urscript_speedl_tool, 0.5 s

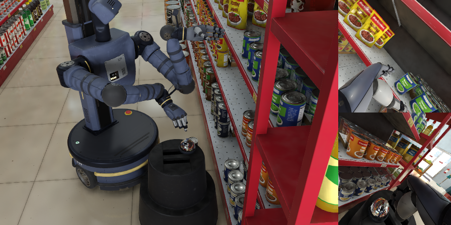R 36 955 1267, 27 94 -21, 55 -33 -77, 0, tips 21 44 81, 17 48 125, 6 44 75, -10 40 67, -22 39 60. L 188 581 1470, 77 9 -64, -64 1 -77, 96, tips 15 9 124, 21 -102 125, 4 -103 126, -12 -104 121, -28 -102 104. Camera 1466, -2 56 83, 100 4 0

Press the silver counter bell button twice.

speedl(in_tool([-0.007, 0.016, 0.042, 0.00, 0.00, 0.00]), a=5) # right
rq_move(255) # right
set_thumb([0.000, 0.000, 0.000]) # right
set_index([0.000, 0.000, 0.000]) # right
set_middle([0.000, 0.000, 0.000]) # right
set_ring([0.000, 0.000, 0.000]) # right
set_little([0.000, 0.000, 0.000]) # right
speedl(in_tool([0.000, 0.000, 0.000, 0.00, 0.00, 0.00]), a=5) # left
rq_move(0) # left
set_thumb([0.000, 0.000, 0.000]) # left
set_index([0.000, 0.000, 0.000]) # left
set_middle([0.000, 0.000, 0.000]) # left
set_ring([0.000, 0.000, 0.000]) # left
set_little([0.000, 0.000, 0.000]) # left
